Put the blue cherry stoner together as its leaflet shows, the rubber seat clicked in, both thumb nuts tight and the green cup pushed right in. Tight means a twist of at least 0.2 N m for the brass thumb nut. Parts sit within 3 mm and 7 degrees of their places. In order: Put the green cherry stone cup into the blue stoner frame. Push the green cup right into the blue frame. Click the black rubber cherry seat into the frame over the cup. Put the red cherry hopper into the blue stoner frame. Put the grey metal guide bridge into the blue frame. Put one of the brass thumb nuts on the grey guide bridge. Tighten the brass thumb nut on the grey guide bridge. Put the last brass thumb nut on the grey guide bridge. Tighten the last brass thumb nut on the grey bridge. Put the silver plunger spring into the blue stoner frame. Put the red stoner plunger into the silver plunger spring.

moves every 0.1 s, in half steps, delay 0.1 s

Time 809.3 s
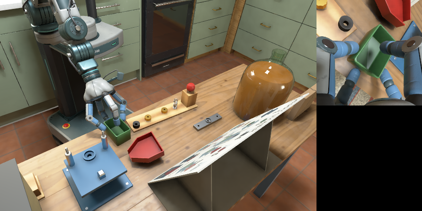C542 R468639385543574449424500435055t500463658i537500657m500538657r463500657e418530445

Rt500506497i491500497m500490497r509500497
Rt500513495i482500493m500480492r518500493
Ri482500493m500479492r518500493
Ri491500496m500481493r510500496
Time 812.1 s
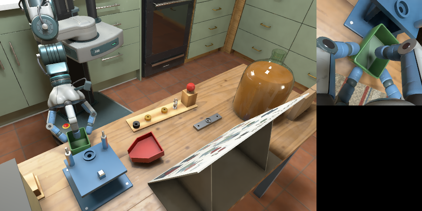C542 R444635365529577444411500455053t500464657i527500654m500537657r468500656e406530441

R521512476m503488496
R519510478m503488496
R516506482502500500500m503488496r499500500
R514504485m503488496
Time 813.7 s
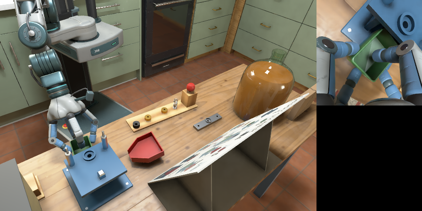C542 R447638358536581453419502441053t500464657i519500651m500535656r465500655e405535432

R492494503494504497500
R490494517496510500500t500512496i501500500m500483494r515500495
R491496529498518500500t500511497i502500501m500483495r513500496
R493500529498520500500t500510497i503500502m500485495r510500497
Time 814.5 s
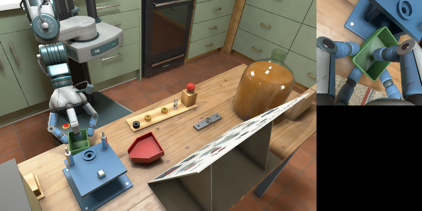C542 R444636365527580446410501455053t500464657i523500653m500537657r467500656e407530439

R500502498m500485495r509501497
hold
R502502496504496502500m501486495r508501497
R507502489511490507500m501487496r508501498
R512504483511486509500t500507498i501500501m501487496r507501498
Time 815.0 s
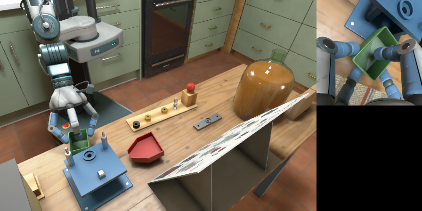C542 R444636365527581448411500454053t500464657i524500653m500537657r467500656e407530439

R512508483508484505500m501487496r507501498
R508510485502488500500m501488496r507501498
R510506485i501500500m501488496r507501498
R513506487m501488496r507501498
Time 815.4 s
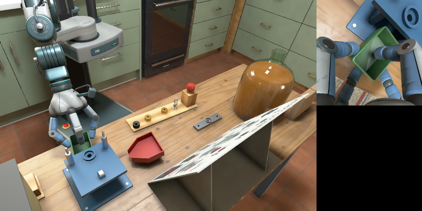C542 R446637361530584454416500446053t500464657i525500654m500537657r467500656e407532435

R513504489i501500500m501488496r506502498
R511502491m501488496r506502498
R511502495m501488496r507502498
R508504499m501488496r507502498
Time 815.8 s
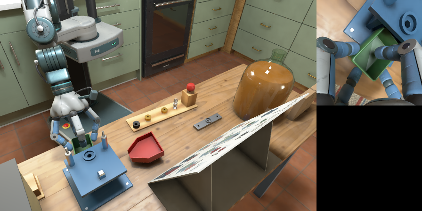C542 R448637360530584454416500446053t500464657i526500654m500537657r466500656e409533434

Rm501488496r507502498
Rm501488496r507502498
R502502498m501488496r507502498
Rm501488496r507502498
Rm501488496r507502498
R504502498500498502500m502488496r507502498
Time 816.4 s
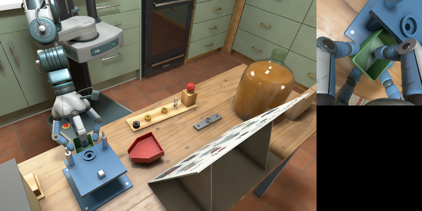C542 R449637360530584454416500446053t500464657i526500654m500537657r467500656e409533434

R504502498500496502500m502488496r507502498
R503502492498490500500m502488496r507503498
R499506488496484498500m502488496r507503498
R498506486496482498500m502487496r507503498
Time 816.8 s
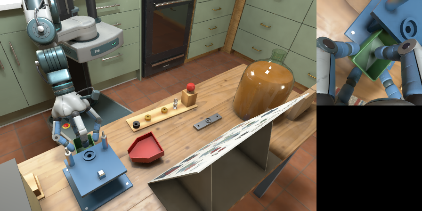C542 R449637359534583455421499439053t500464657i526500654m500537657r466500656e408534433

R496506485496484498500m502487496r507503498
R496506485498486498500m502487496r507503498
R495506487500488498500t500506498m502487496r507503498
R499504492500492498500m502487496r507503498
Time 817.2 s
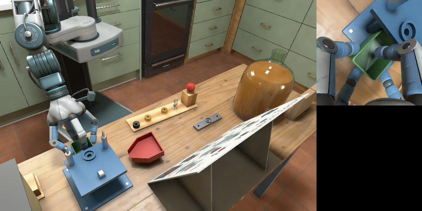C542 R448638357538582458427499432053t500464657i526500654m500537657r466500656e405536430

Rm502487496r507503498
Rt500507498i499500500m502487496r507503498
Rm502487495r508503497
Rm502486495r508503497
Rt500504499m501493498r504502499
Rt500501500i501500500m500501500r499500500
Rt500498500i503500500m500502500r498500500
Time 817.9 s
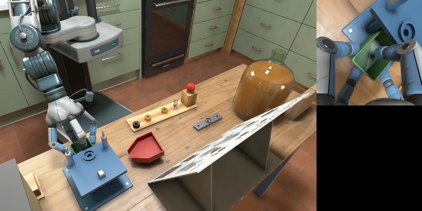C542 R448638356539582458428500431055t500464657i525500654m500537657r466500656e404536430

Rt500496500i505500500m500504500r496500500
R500504498500500502500t500495500i505500500m500504500r496500500
Rt500497500i505500501m500503500
Rt500498500i509500502m500501500r496500501
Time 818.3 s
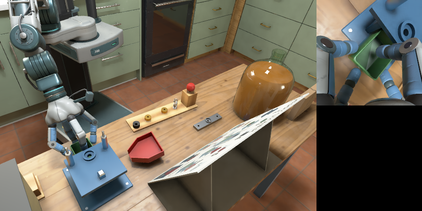C542 R448638356539582458428499431063t500459657i530500654m500541657r462500656e404536430

Ri510500502
R502502498498500498500t500495500i512500502m500504500r493500501e480496518
R502502498493502493500i509500502e478496518
R500500500487504489500i506500501
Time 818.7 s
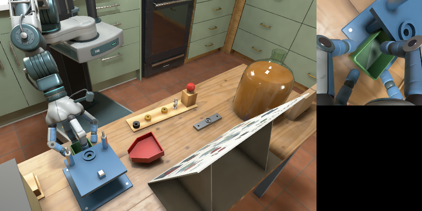C542 R448638356540580456427499432071t500455657i543500657m500544657r456500657e403537431

R502498500484504484500
R500498500482504482500i502500500
R498500500482504484500r499500500
R500500500482504484500
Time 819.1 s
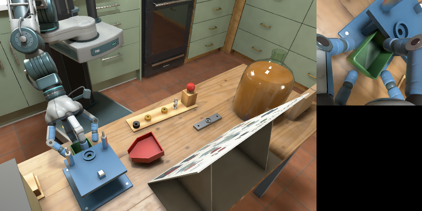C542 R448636356547569445425499434073t500454657i546500657m500546657r454500657e400538432

R500500500482504482500
R498502500482506482500
R500500500480506484500
R504500498480504484500
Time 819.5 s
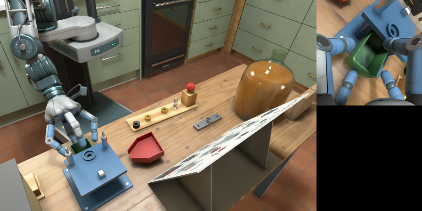C542 R448635356552555435422499437073t500454657i546500657m500546657r454500657e398541432

R507500493482504484500
R514502481485504486500
R526502469
R528504465
